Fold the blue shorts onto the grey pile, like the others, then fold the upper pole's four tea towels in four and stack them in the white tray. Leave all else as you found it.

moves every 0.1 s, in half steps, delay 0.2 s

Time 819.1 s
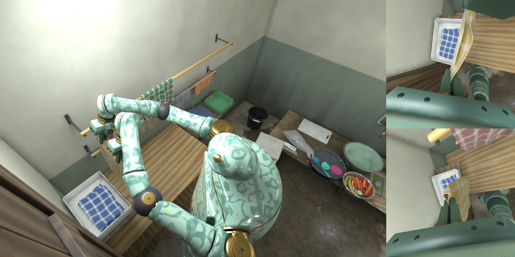C549 R400692391467592480564538567003e465683435 L425691364467592480563538568003e470660311

B508499509
B505499506
hold
R503498500
hold
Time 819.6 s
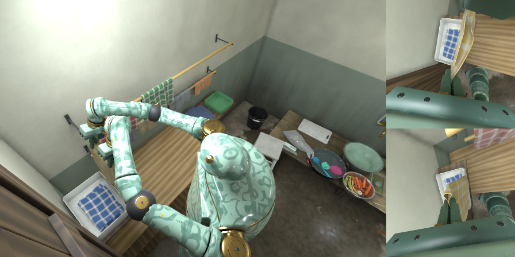C549 R394692386468592479561538570003e458683433 L420691360468592478561538570003e467660310

hold
hold
hold
hold
hold
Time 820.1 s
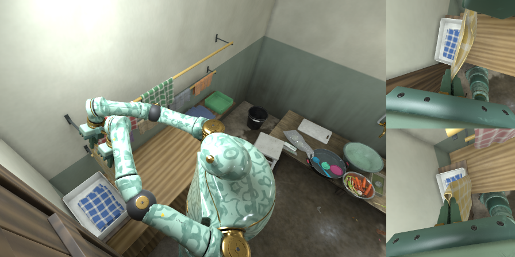C549 R394692386467592479561538570003e458683433 L420691360468592478561538570003e467660310

hold
hold
hold
hold
hold
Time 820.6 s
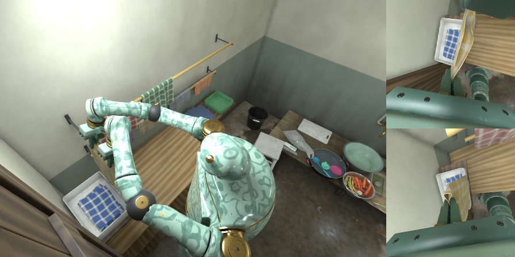C549 R394692386467592479561538570003e458683433 L420691360468592478561538570003e467660310

hold
hold
hold
hold
hold
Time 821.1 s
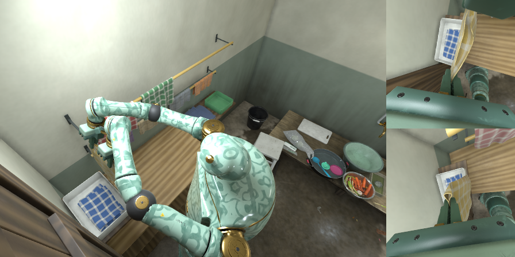C549 R394692386467592479561538570003e458683433 L420691361468592478561538570003e467660310

hold
hold
hold
R489500486 L488500489
R474500475 L473502476e496496485
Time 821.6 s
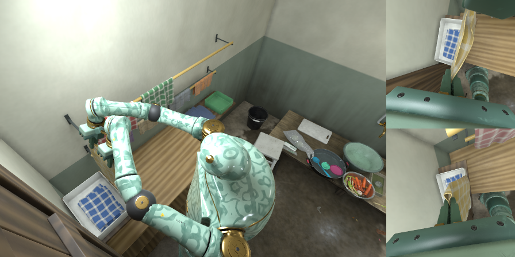C549 R394692386467592479561538570003e458683433 L420691361468592478561538570003e467660310

R461504462 L458504462
R453506455 L452506457
R459510459 L457512463
R470512470 L467516472
R483516485 L483518485
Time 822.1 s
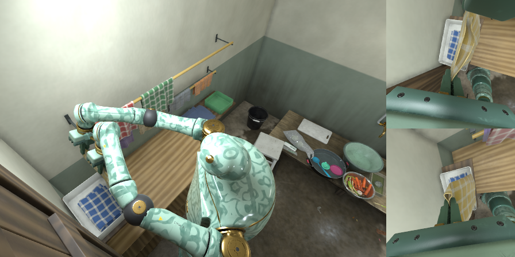C549 R384694376469593479561537570003e454681420 L410693352468592478561537570003e465662306

R493524495 L496524495
R502538499 L502538499500500503500
R502550499498500501500 L503550500
R500558500 L502558499
R500560500498500501500 L500560500498500501500
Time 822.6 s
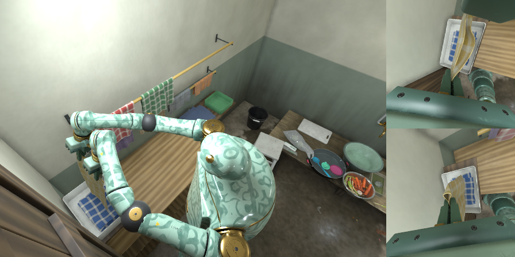C549 R382703374467592478561538570003e454687419 L407702350467592478560538570003e463668302

R500556497497498503500 L499554498497500503500
R496550493495500504500 L496548493495500504500
R488542482494500505500 L489544483494500505500
R479540471492500506500 L480540472492500506500
R473538467491500508500 L473540467494500508500
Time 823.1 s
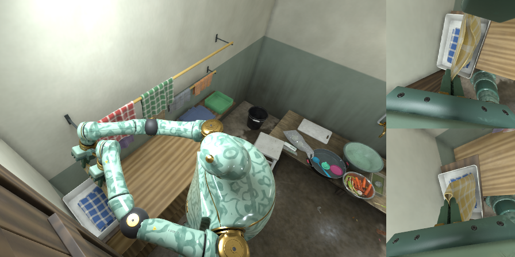C549 R380717373465590476560542569003e455697420 L406716348465590475559542568003e461676300

R473538467492500509500e504516492 L473538467494500508500e496534485
R475536469492500509500e502524477 L475538469492500506500e497536487
R476536471491500508500 L476536471491500508500
R476536471491500508500 L476536471492500509500
R475536469492500509500 L476536471492500509500
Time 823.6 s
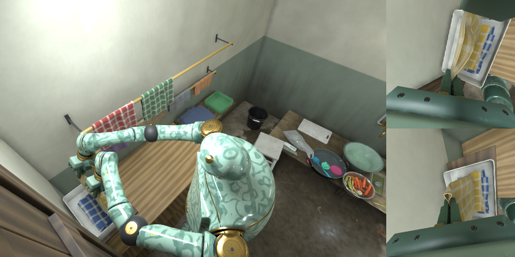C549 R373728364460586468557550565003e456703414 L398727339459586468556551565003e460684297

R475534469490500510500 L475536469491500508500
R475534469490502510500 L475534469491500508500
R476534471491502508500 L476534471494500508500
R475534469491500508500 L476534471492500509500
R475534469492500509500 L475536469492502509500
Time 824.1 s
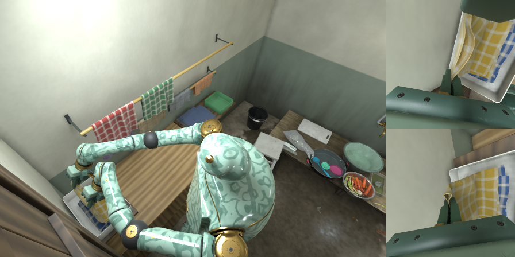C549 R366738356454580462553559561003e456707406 L391737331454580462552559561003e460690295

R475534469492500509500 L476536471494502508500
R473532467491502508500 L476534471492500506500
R473530470491502508500 L477532472491500508500
R479524478494500508500 L482524478494500508500
R487516484497500505500 L487516484497500505500
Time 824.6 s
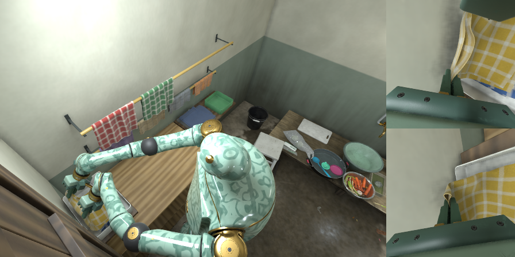C549 R359748348449574456549567556003e456705395 L384746323449574456548567556003e461696295

R495506491 L494508492
hold
hold
hold
R500498500
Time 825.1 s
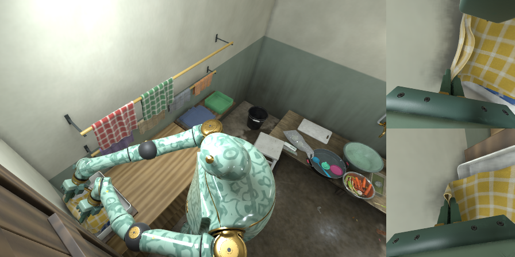C549 R357750346447572455547569555003e456701389 L382749321447572455547569555003e461697295

L502498499
R504498502 L505498503
R512502511503500497500 L512500511503500497500
R517506525506500495500 L520506525505502493500
R525508531506500492500 L525510534508502491500
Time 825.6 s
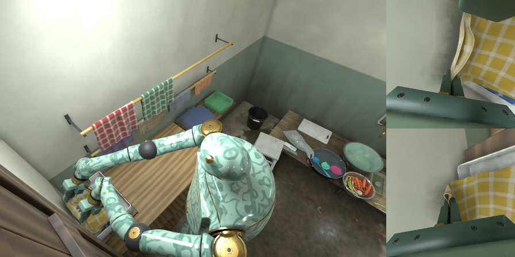C549 R358750347447573456548568555003e456703392 L383749322448573455547568555003e461697295

R529512536508500491500 L528512537511500491500
R529514536512500490500 L528514534512498490500
R528518534514500489500 L528518534512500490500
R527522533513500487500 L528522534511500488500
R524528532511500488500 L527524533513500487500
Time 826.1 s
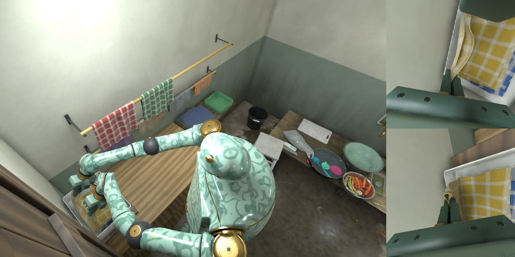C549 R364754356453581463553558561003e457710402 L390753331454581463553558561003e462699297

R522528531512500490500 L524528529514500489500
R520530528512500490500 L521530529512500490500
R519534526512500490500 L519532526511500491500
R517536525511500491500 L517534525511500491500
R516538523510500490500 L518538522511500491500
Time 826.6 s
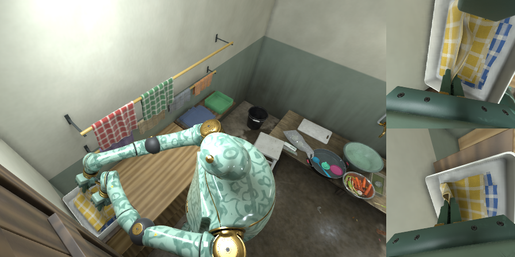C549 R370762364462588473558546567003e458713405 L396761339463589472558546567003e464702301

R515538519508500491500 L515538519509500492500
R514538514508500494500 L514540514508500494500
R512534511509500495500 L512534511506500495500
R508526506 L509526508505500496500
R505516503503500497500 L505514503504500499500
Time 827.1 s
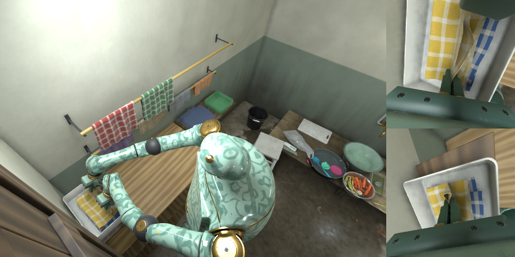C549 R374773369469593480561536570003e459714403 L399772344469593480561536570003e466707305

hold
L502502499
hold
hold
L501498502
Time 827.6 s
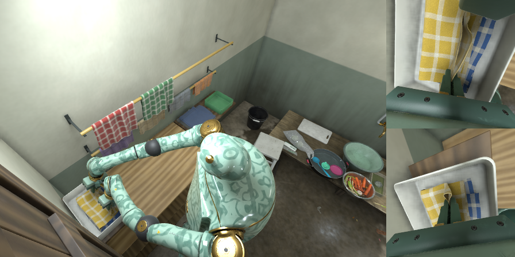C549 R374775369469593481562535571003e459714402 L400774344469593481561535571003e467708305

R501500502500500500516 L501498502500500500516
R506500508 L506498508
R511498514500498500510 L513498513500500497516
R517492517503498497500 L523492512502500496500e494494487
R518484519505500496500 L530486509505500496500
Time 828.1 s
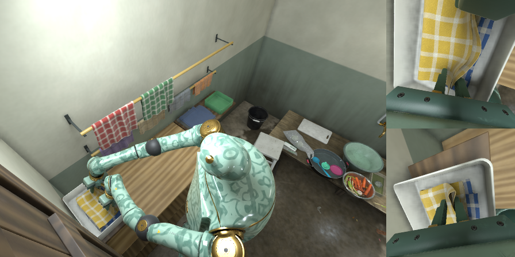C549 R375775370469593481561534571024e460716405 L401774346470594481562534571024e467708306

R515478516505500493500 L525476503506500495500
R512470511506500492505 L518468503506500492505
R509462508508500494500 L511464507506500492500
R506460508506500495500 L506462508506500495500
R505460506505500496500 L507460505505500496500
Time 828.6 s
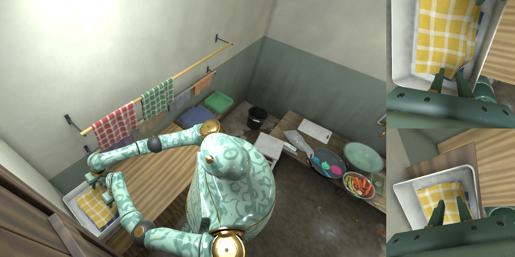C549 R379768374474596486563527573029e460715409 L406767348475596486563527572029e464705299

R506460501505500496505 L506458501505500496505
R506460498505500496500 L504460499503500495500
R506460498503500495503 L504460499503500495503
R507462499 L507462499
R507460499502500499500e494482508 L507462499502500499500
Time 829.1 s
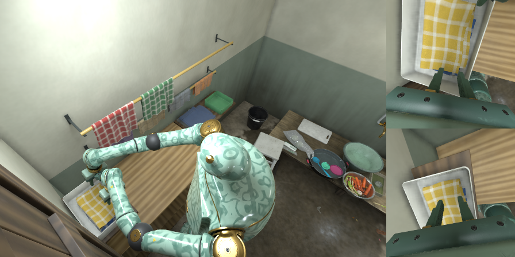C549 R380758375478597490564522574037e458711409 L407756348478597490564522573037e462701296

R508462501502500499500 L509460498
R510462500502500499504 L510462497502500499504
R512462498 L510462497
R512462498 L512462496
R513462500 L516462497
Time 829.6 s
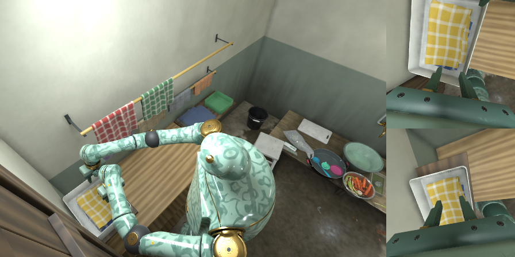C549 R382747375478597491564521574041e457708412 L410746348479597492565520574041e461696292

R513464500500500500503 L516464497499500498503
R512472498 L513472497
R509480498 L509480498
R504490499 L506490498
hold
